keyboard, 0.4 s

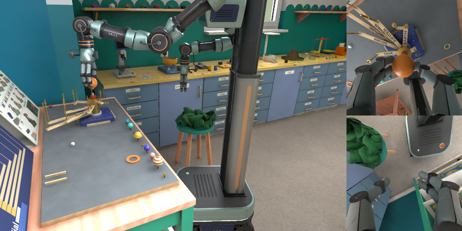R 70 431 1474, 0 100 3, -10 3 -99, 60, tips 0 -39 146, 12 38 146, -12 38 146. L -362 284 1050, 0 100 0, 7 0 100, 41, tips 0 29 145, 12 -28 147, -12 -29 146. Base. Camera 477, 0 39 92, 100 -1 0

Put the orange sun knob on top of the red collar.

L> a1 f4 x15 thumb 0 -3 -1 index 0 2 -1 middle 0 2 1
